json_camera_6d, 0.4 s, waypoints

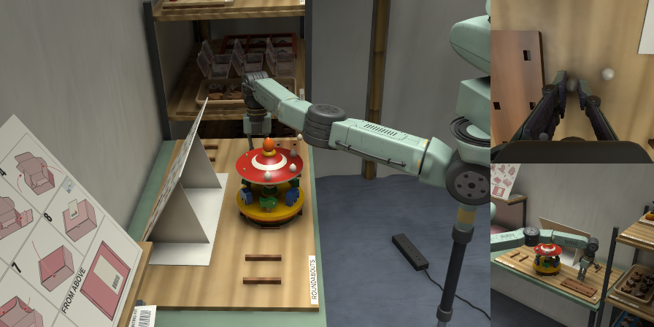R 43 -14 1689, 5 93 37, -100 2 8, 16. Base. Camera 916, -6 -85 -53
{"arm": {"position": [0.043, -0.014, 1.689], "rotation": [-0.070, 0.372, -0.925, -0.996, 0.016, 0.082], "gripper": 0.016}, "base": [0.000, 0.000, 0.000]}

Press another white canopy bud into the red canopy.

{"arm": {"position": [0.049, -0.087, 1.568], "rotation": [-0.177, 0.372, -0.911, -0.984, -0.042, 0.174], "gripper": 0.009}, "base": [0.000, 0.000, 0.000]}
